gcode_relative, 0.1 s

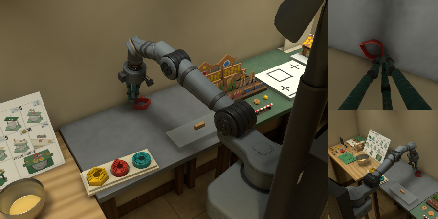R 789 -57 59, 22 -2 -98, -77 61 -18, 17. Base. Camera -233 677 944, 59 -53 -61, -68 -73 -2

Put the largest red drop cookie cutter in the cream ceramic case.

G4 P0
